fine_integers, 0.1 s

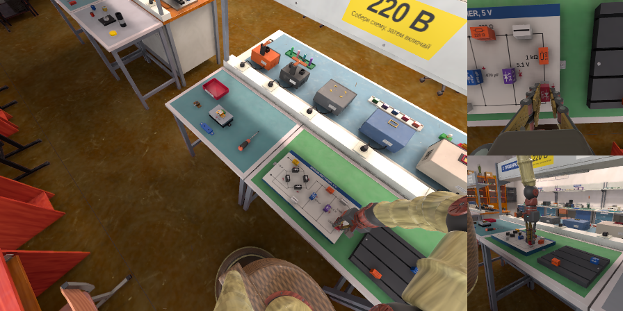R 500 63 70, -1 0 -100, 16 -99 0, 19. Base. Camera 15 245 1054, 26 37 -89, 82 -57 0
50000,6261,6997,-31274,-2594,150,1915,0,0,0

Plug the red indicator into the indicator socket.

49962,6321,6234,-31272,-2602,138,33,0,5,0
